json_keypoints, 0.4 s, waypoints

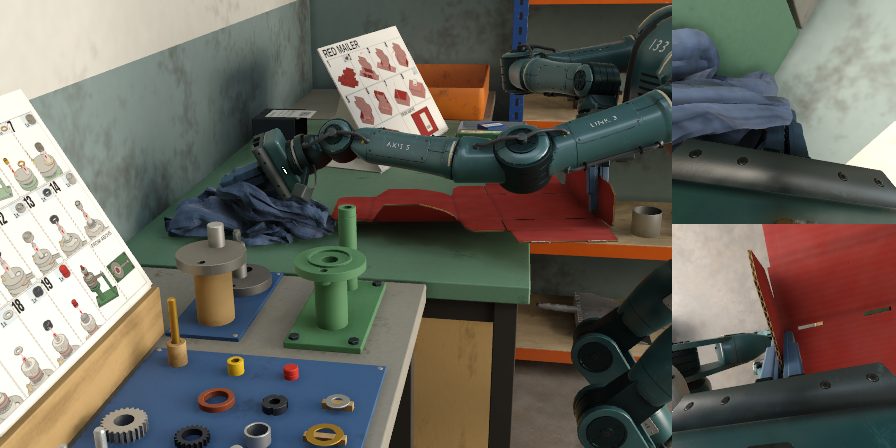R 209 191 64, -6 38 -92, 99 16 0, 3. L 822 300 105, 92 10 -37, 31 36 88, 3. Base. Camera 310 1572 523, 23 -91 -34, -97 -24 -3
{"right": {"points": [216.1, 145.6, 174.5, 197.8, 189.1, 63.6, 220.2, 192.8, 63.6]}, "left": {"points": [711.3, 288.4, 149.1, 825.8, 304.1, 114.9, 818.7, 296.0, 95.0]}, "base": [0.0, 0.0, 0.000]}

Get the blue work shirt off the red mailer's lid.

{"right": {"points": [214.4, 144.2, 174.1, 196.9, 188.8, 63.6, 216.7, 192.0, 63.6]}, "left": {"points": [709.9, 288.2, 159.6, 824.9, 303.6, 127.3, 819.1, 296.6, 109.5]}}
